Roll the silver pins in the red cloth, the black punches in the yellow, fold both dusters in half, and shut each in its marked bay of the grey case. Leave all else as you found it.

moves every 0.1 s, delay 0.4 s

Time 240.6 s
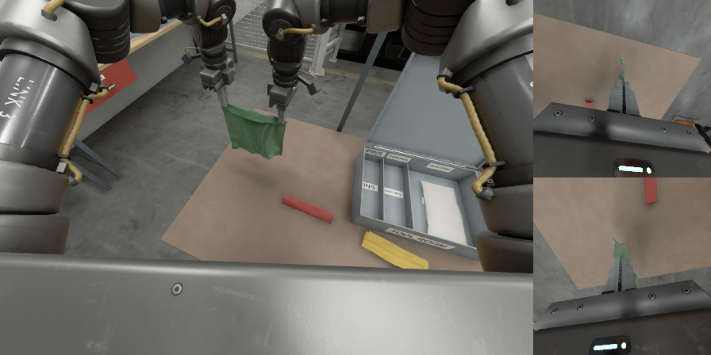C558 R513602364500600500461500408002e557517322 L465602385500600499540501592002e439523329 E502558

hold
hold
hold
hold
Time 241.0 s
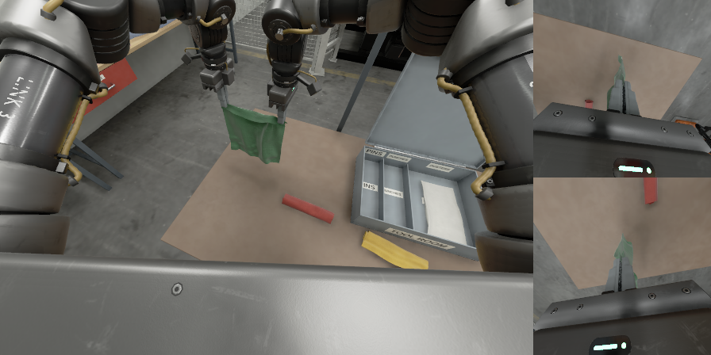C558 R513602364500600500461500408002e557517322 L465602385500600499540501592002e439523329 E502558

hold
hold
hold
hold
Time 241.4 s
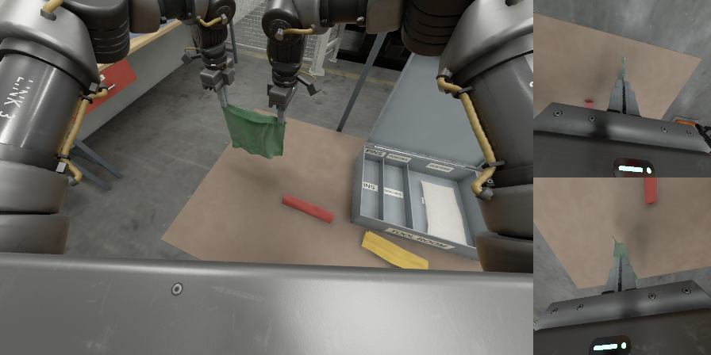C558 R513602364500600500461500408002e557517322 L465602385500600499540501592002e439523329 E502558

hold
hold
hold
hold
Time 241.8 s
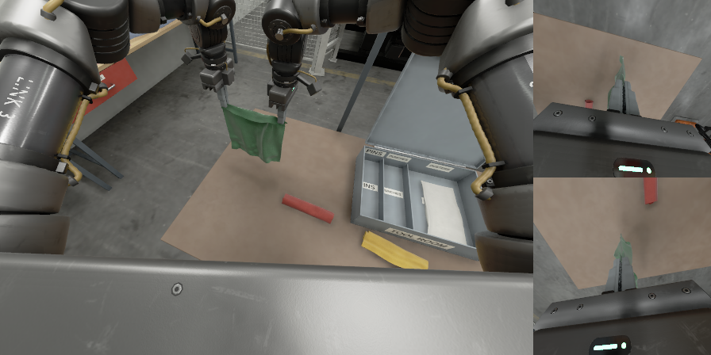C558 R513602364500600500461500408002e557517322 L465602385500600499540501592002e439523329 E502558

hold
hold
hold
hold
